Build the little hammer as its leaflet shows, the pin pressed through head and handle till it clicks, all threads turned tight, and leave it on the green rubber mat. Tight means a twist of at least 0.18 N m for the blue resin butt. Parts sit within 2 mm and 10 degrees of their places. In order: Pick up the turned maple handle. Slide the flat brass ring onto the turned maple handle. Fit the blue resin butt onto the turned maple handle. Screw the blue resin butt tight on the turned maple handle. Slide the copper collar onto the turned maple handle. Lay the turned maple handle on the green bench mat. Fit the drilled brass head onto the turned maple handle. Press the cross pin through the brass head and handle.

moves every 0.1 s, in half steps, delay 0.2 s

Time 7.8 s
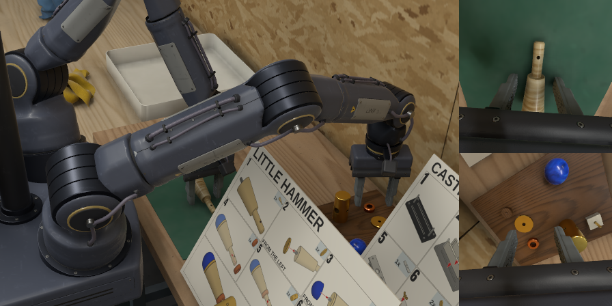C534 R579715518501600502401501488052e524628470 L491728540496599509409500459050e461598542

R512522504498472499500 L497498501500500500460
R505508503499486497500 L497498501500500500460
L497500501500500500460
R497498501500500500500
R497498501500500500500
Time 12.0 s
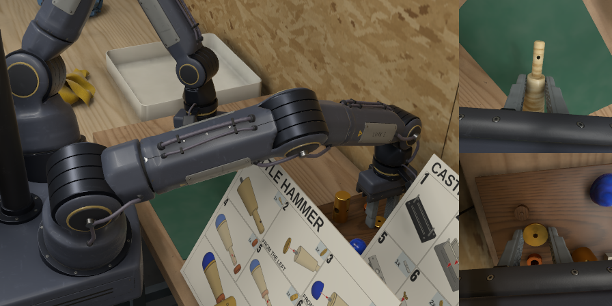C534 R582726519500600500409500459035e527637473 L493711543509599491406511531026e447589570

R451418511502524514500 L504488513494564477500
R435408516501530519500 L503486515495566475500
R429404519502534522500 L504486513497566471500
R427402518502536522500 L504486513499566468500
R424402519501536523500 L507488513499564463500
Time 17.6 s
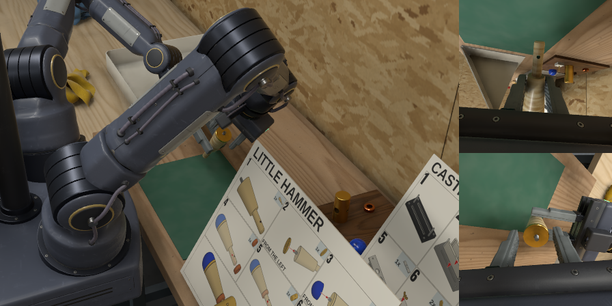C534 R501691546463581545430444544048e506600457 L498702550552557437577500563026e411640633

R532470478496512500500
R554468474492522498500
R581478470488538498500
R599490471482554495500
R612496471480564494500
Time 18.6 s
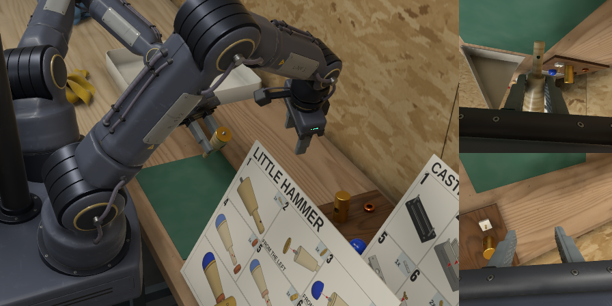C534 R543685532500593536485464592054e497593460 L498702550552557437577500563026e411640633

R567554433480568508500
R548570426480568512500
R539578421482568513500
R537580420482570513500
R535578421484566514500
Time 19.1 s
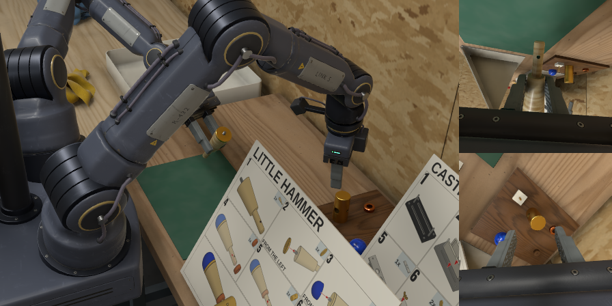C534 R560698517508598517539482590054e501596467 L498702550552557437577500563026e411640633

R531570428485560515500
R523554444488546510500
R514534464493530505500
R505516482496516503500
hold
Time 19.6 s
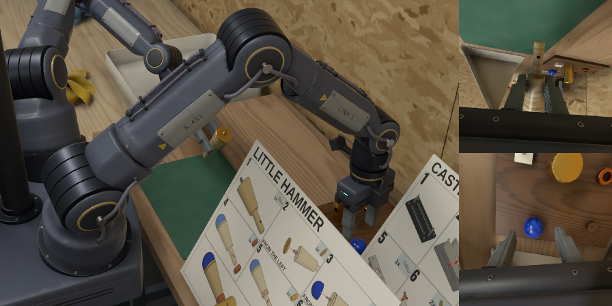C534 R568717499501600501581499558054e511608475 L498702550552557437577500563026e411640633

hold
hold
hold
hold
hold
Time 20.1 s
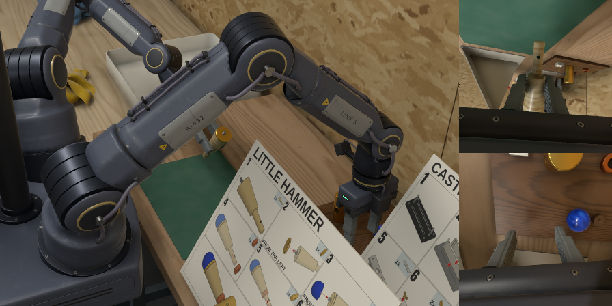C534 R568717498500600500583500556054e512609476 L498702550552557437577500563026e411640633

hold
R501496512500490500500
R505496525500478500500
R510496537500464500500
R513496540500450500500
R515496535500442500500
R519498528500436500500
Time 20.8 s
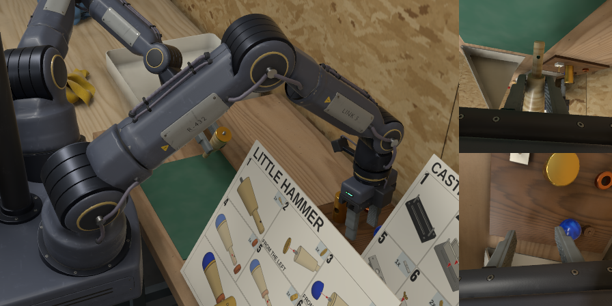C534 R570717504500600500571500571054e513611478 L498702550552557437577500563026e411640633

R520500517500438500500
R520500513501438498500
R523498508501436498500
R525500500500436500500
R526500493500440500500
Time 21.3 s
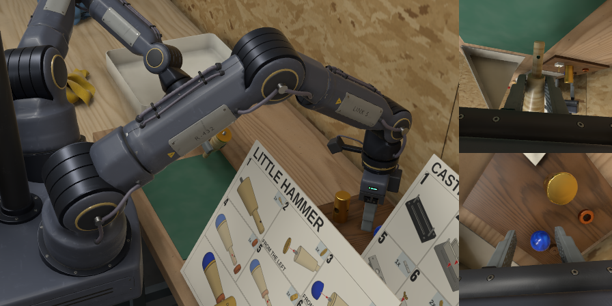C534 R575717511500600500520500598054e517617477 L498702550552557437577500563026e411640633

R524502488502444501500
R519500490502456501500
R513500493500470500500
hold
hold
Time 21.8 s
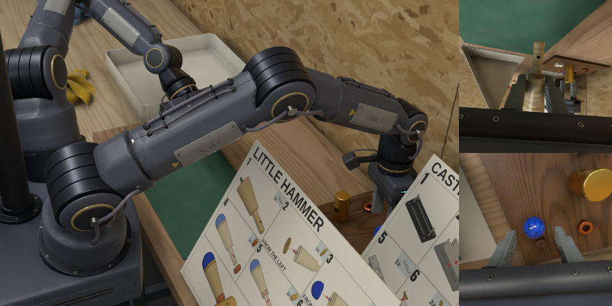C534 R581717509500600500475500597054e521622474 L498702550552557437577500563026e411640633

R499498497501500498500
hold
hold
R498504499
R498512499
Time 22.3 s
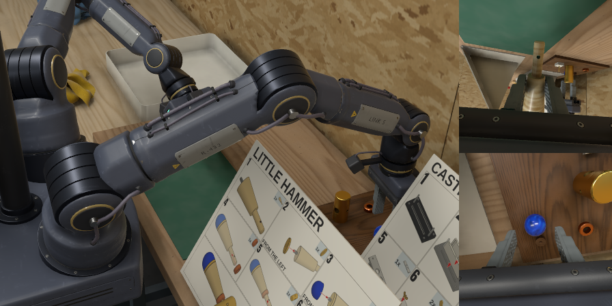C534 R582717509500600500469500595054e521623474 L498702550552557437577500563026e411640633

R498522499
R499528497
R499528497
R498524499
R498516499
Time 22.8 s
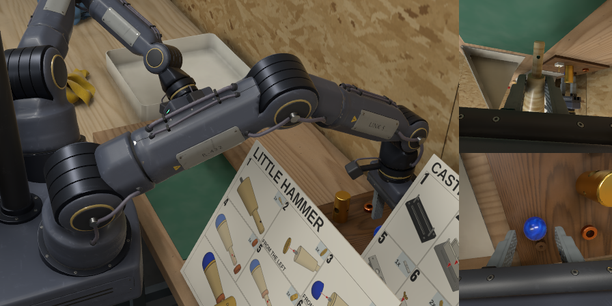C534 R582722509500600500469500595054e522626475 L498702550552557437577500563026e411640633

R498510499
R498506499
hold
hold
R499498497500500500460
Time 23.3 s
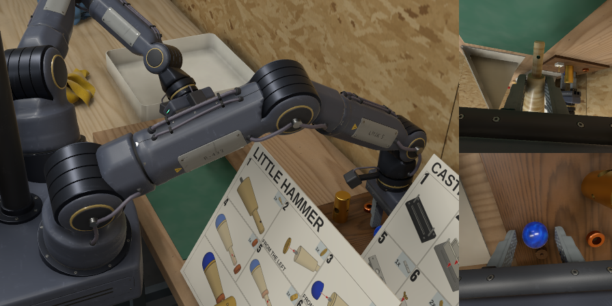C534 R582726509500600500469500595054e523628475 L498702550552557437577500563026e411640633

R499498497500500500460
R498498499500500500460
hold
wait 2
R498498499500500500460
R498498499500500500490
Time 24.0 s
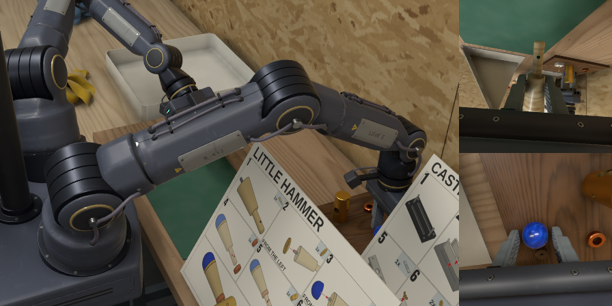C534 R582726509500600500469500595035e523628475 L498702550552557437577500563026e411640633

R498498499500500500490
R499498497500500500490
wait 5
R498490499500498500500
R498478499500494500500
R497458501496480498500
R493442501494462499500
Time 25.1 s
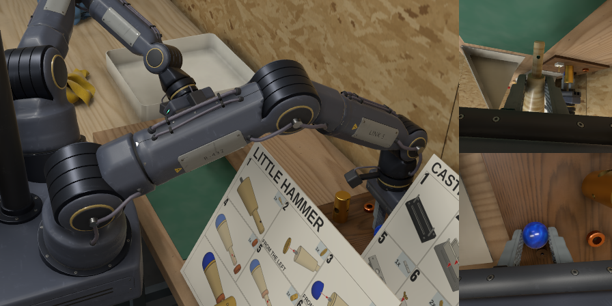C534 R582724509500600500467500594035e523627475 L498702550552557437577500563026e411640633

R482432509491438495500
R471434516488420494500
R456440531487410491500e471450496
R446448539488406489500e469450495
R440452545490404488500
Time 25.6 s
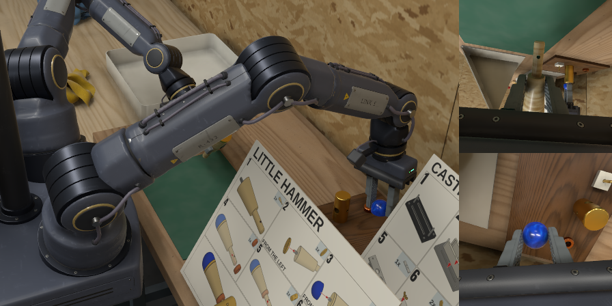C534 R578710512506600493426509566035e518618475 L498702550552557437577500563026e411640633

R438454549493406487500
R437454551494404486500
R436452552497404485500
R438452553501404485500
R435454554503404486500
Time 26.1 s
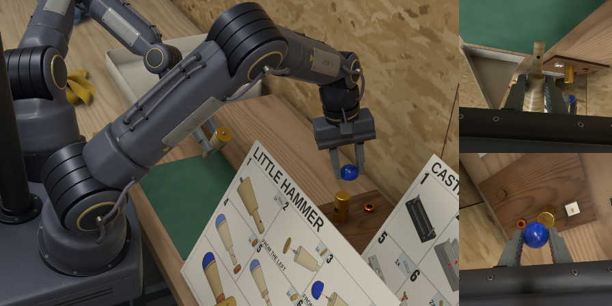C534 R561696526524597500406524476035e506601470 L498702550552557437577500563026e411640633

R434454553506404488500
R433454555508406489500
R432454552513404489500
R427458545515404490500
R421468526515406492500
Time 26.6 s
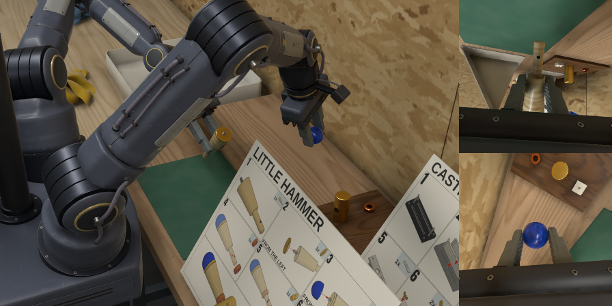C534 R544684542524593529462536415035e502596459 L498702550552557437577500563026e411640633

R415478507513406496500
R407488487516404499500e537548425
R404494472517404502500e543562423
R403496465516406504500
R411498467514414507500
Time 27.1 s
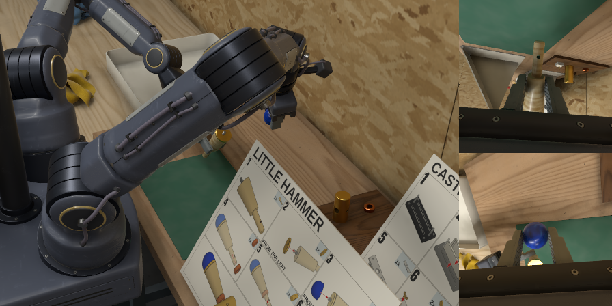C534 R521679543492586550541548423035e507605441 L498702550552557437577500563026e411640633

R433498474510436507500e542570477
R457500482506460505500e536562487
R477500488503480504500e525544495
R488500494501490503500e516528499
Re508514502
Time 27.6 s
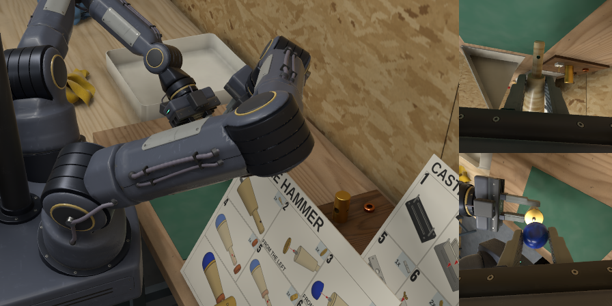C534 R506678538464581545571556456035e516620434 L498702550552557437577500563026e411640633

hold
hold
R497506505
R495516513
R491528522
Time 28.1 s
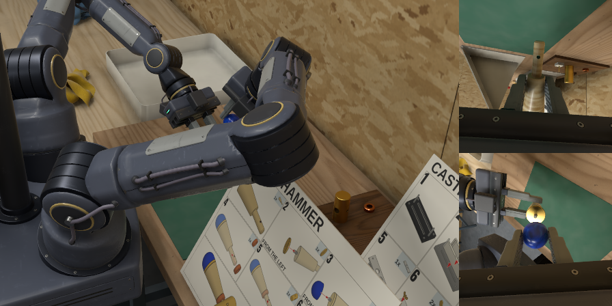C534 R505679538463581545571556457035e517622434 L498702550552557437577500563026e411640633

R488534527
R486532522
R488524514
R489516508
R491512504
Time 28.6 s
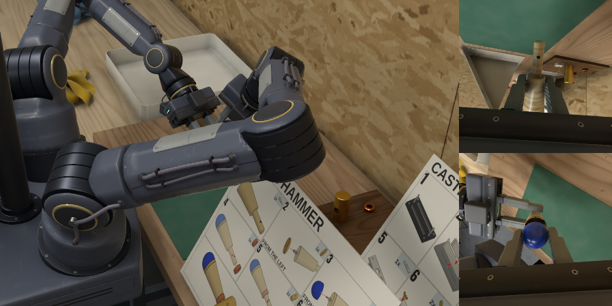C534 R503687544463581545571556457035e521625441 L498702550552557437577500563026e411640633

R494510503
R495506502
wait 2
R496500498
hold
R497496496
R500494496
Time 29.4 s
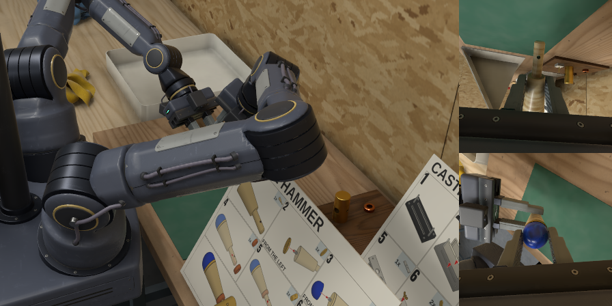C534 R502689545463581545571556457035e521625442 L498702550552558437577500563026e411640633

R501494494
hold
L498500499
R496500498
R496502500
R494506503
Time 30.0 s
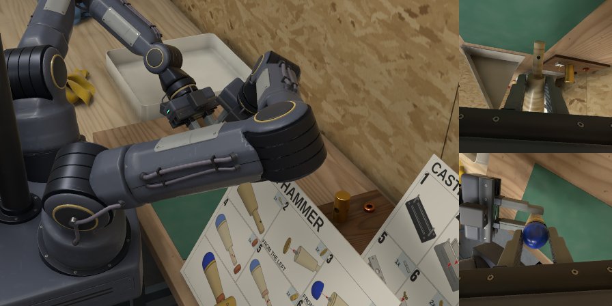C534 R502688544463581545571556457035e521625441 L498702549552557437577500563026e411640633

R494506503
R495506502
hold
hold
hold
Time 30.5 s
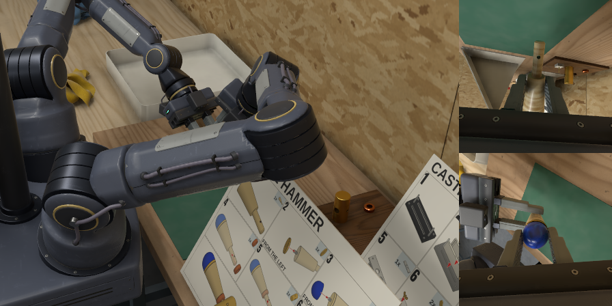C534 R502689545463581545571556457035e521625442 L498703550552558437577500563026e411640633

R496502500
R497498496
R500492496
R502490492
R504488493
R503490495
hold
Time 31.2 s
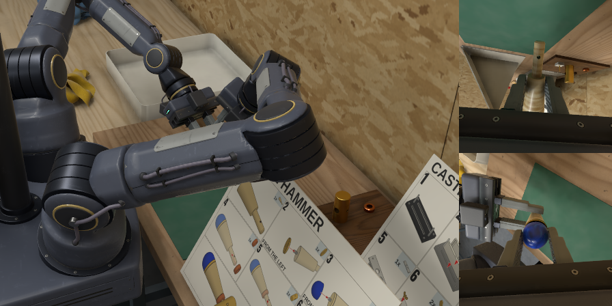C534 R502687544463581545571556457035e521625441 L498702549552557437577500563026e411640633

R499498497
R499498497
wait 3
R498500499
R497502501
R497504505
R497506505
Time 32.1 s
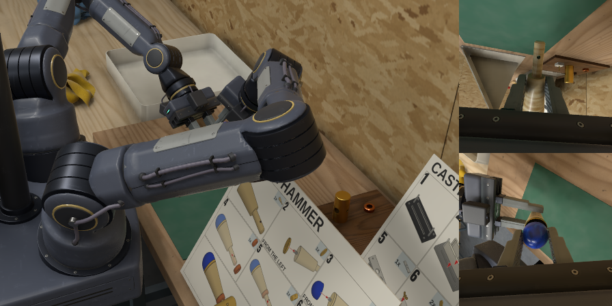C534 R502687544463581545571556457035e521625440 L498702550552557437577500563026e411640633

R495506504
R495506502
hold
R497500501
hold
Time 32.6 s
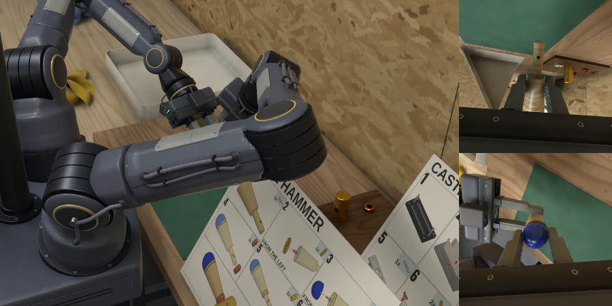C534 R502688545463581545571556457035e521625442 L498702550552558437577500564026e411640633

hold
R498500499483540520504
R498500499464578542500
R497500501458594550500
R497500501455596551500
R498500499455596551500
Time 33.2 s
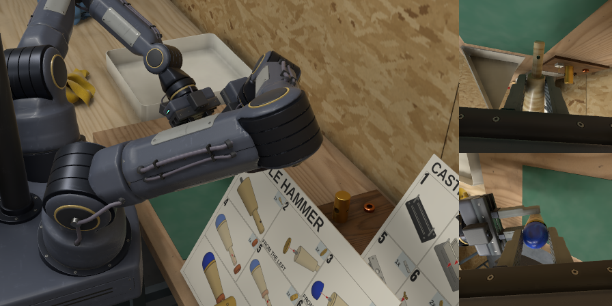C534 R502689545463581545529556423035e518618444 L498702550552558437577500564026e411640633

R498498499455596551500
R498500499454596553500
R497500501454596553500
R498500499458594550500
R498500499455596551500
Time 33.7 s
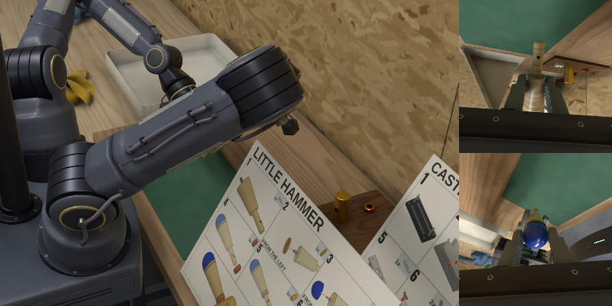C534 R502689545462581545436512424035e511606449 L498702550552558437577501564026e412640633

R498500499455594551500
R498500499457594552500
R496500498457596552500
R496500498455594551500
R496500500454594553500
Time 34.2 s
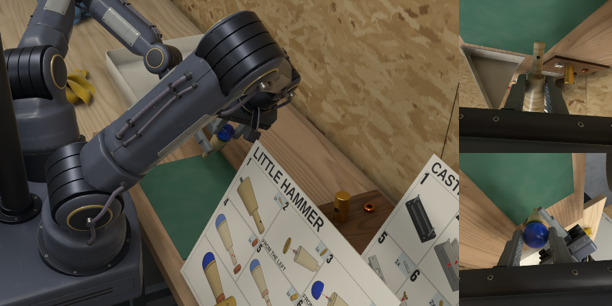C534 R502688545463581545410456505035e504598455 L498702550552558437577500563026e412640633

R497500501457594552500
R498500499457596552500
R496500498457594552500
R496500498456596554500
R497500501456596554500
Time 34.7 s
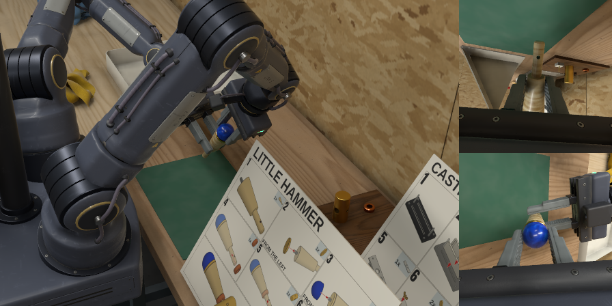C534 R502689545463581545478445581035e497593462 L498702550552558437577500563026e411640633

R497500501457594552500
R498500499457594552500
R496500498457594552500
R498500499455596551500
R497500501455594551500
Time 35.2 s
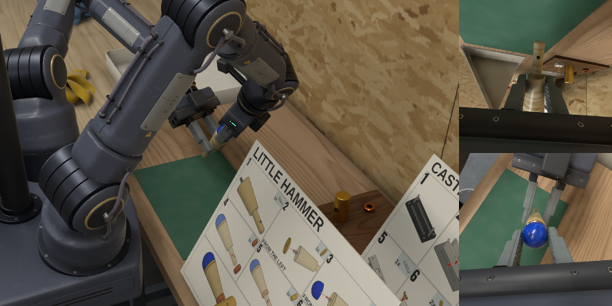C534 R502689545463581545570493571035e492589469 L498702550552558437577500563026e411640633

R497500501457596552500
R498500499457596552500
R496500498455596551500
R498502499455594551500
R498502499455596551500
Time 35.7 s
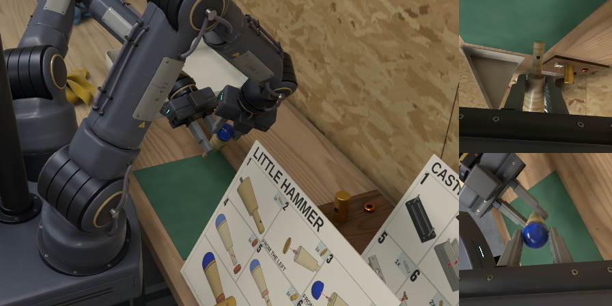C534 R502689545463581545587547487035e486587476 L498702550552558437577500564026e411640633

R498500499455596551500
R496500498459588548511
R496500498474556532500
R498500499489522512500
hold
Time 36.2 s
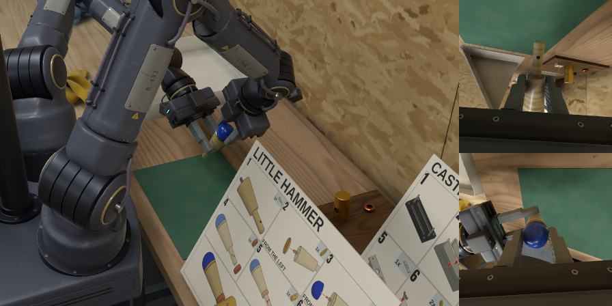C534 R502689545463581545526555421035e481586482 L498702550552558437577500563026e411640633

hold
R499500497
R499500497505494496500
R499500497517462480500
R499498497534428461500
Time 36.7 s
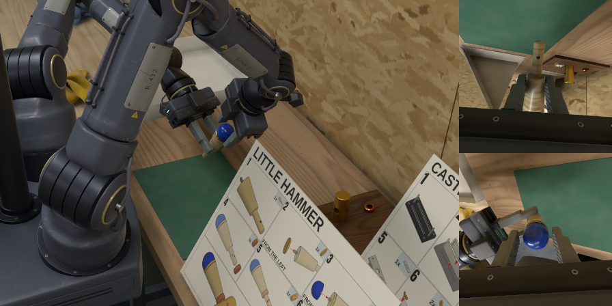C534 R502689545463581545526555421046e481586482 L498702550552557437577500563026e412640633

R499498497541410452500
R497498496544408451500
R499498497545408449500
R499498497544408451500
R499498497543406448500
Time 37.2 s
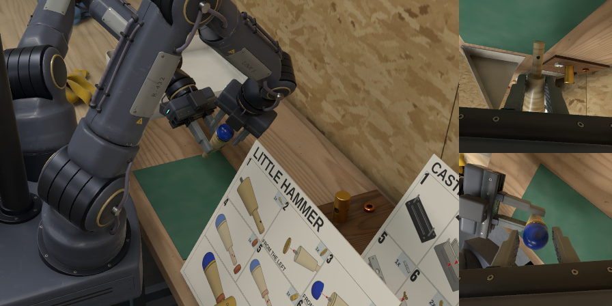C534 R502689545463581545587547486046e486587476 L498702550552557437577500563026e411640633

R499498497543408448500
R499498497544410451500
R499498497543408453500
R499498497542408450500
R498500499543408448500
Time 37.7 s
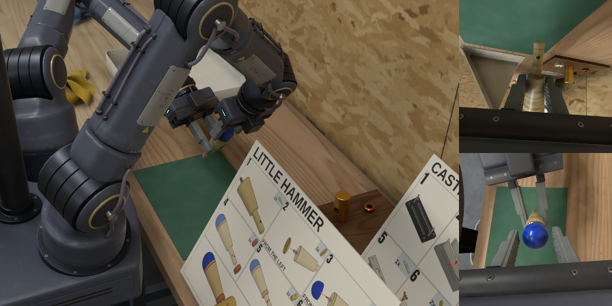C534 R502689545463581545578501562046e490588470 L498702550552557437577500563026e411640633

R498500499542408450500
R499500497544406451500
R499498497544406451500
R499498497542408450500
R498498499542410450500
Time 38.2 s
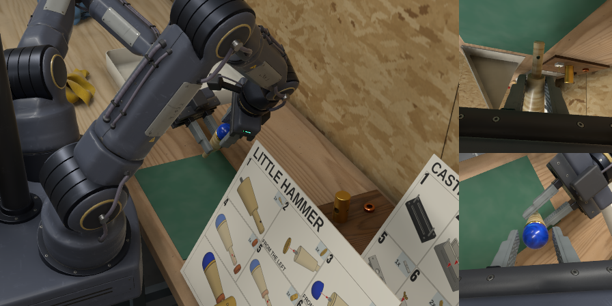C534 R502689545462581545486447584046e497592463 L498702550552557437577500563026e411640633

R498498499545408449500
R499498497544410451500
R497498496542410450500
R499498497542408450500
R498500499542408450500
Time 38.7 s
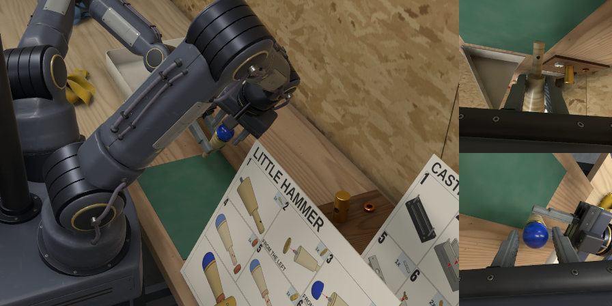C534 R502689545463581545414452516046e503597457 L498702550552557437577500563026e411640633

R498500499542408450500
R499498497542410450500
R499498497545408449500
R498498499544408451500
R498500499542408450500
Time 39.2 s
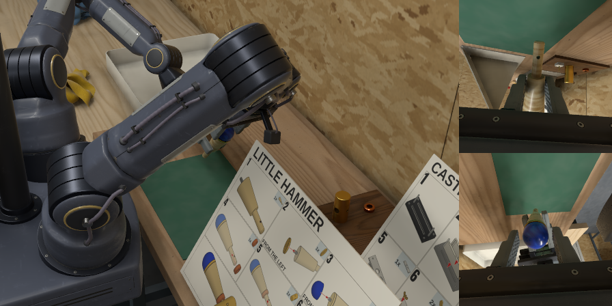C534 R502689545463581545421498439046e508603452 L498702550552557437577500563026e411640633

R499500497542410450500
R497498496542408450500
R498498499540416453493
R498498499526448471500
R498500499510480489500
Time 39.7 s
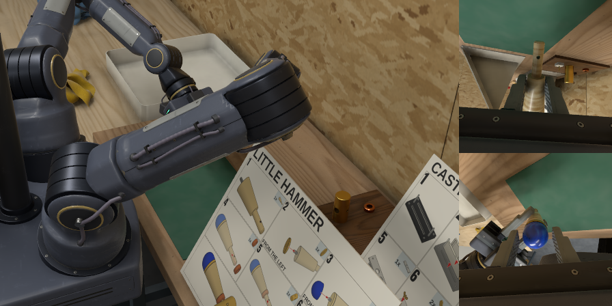C534 R502688545463581545510551415046e516615445 L498702550552557437577500563026e411640633

hold
R498498499500500500493
hold
R499498497500502500493
hold
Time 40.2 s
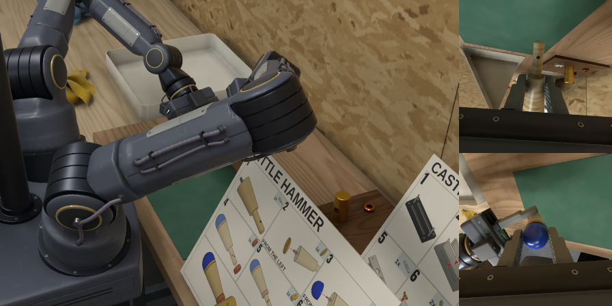C534 R502689545463581545520554418035e517616444 L498702550552557437577500563026e411640633

hold
R498498499
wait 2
R498498499483538520500
R498498499465574540500
R498498499458592550500
R498498499458592550500
R499498497457592552500
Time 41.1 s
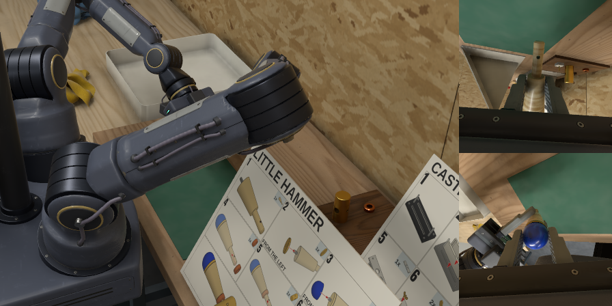C534 R502689545463581545481540411035e513610447 L498702550552557437577500563026e411640633

R499498497458592550500
R498498499456592549500
R498498499456592549500
R498498499458592550500
R499500497458590550500
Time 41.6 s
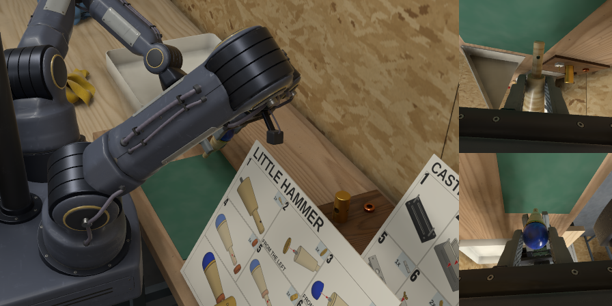C534 R502689545463581545412484456035e506601453 L498702550552557437577500564026e411640633

R499498497458590550500
R499498497457592552500
R496498498458590550500
R498498499458592550500
R498498499458592550500
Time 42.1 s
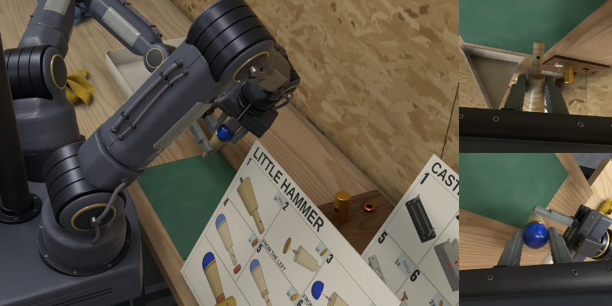C534 R502689545463581545431443544035e500595460 L498702550552557437577500563026e411640633

R498498499458592550500
R498498499458592550500
R498498499458592550500
R499498497458590550500
R499498497458592550500
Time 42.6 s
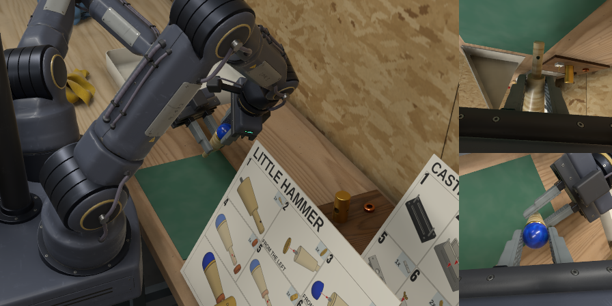C534 R502689545463581545518459589035e494590466 L498702550552557437577500563026e411640633

R499500497458592550500
R498500499458594550500
R498498499459592548500
R498498499457592547500
R499498497459592548500
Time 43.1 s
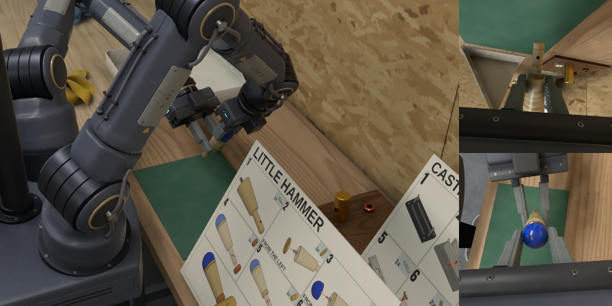C534 R502689545462581545588515546035e489588473 L498702550552557437577500563026e411640633

R499500497458594550500
R499500497458592550500
R499500497455592551500
R499498497455592551500
R498498499460588547511
